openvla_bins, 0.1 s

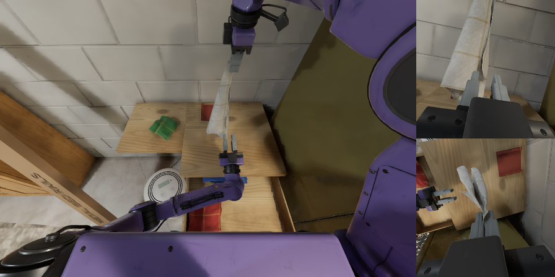R 84 -232 446, -1 40 91, 0 -91 40, 6. L 90 -5 605, -4 -95 30, 100 -3 2, 24. Base. Head 0 54. Camera 1531, 0 -58 -81

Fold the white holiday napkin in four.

128 128 128 128 128 128 10 128 128 128 128 128 128 65 128 128 128 128 128
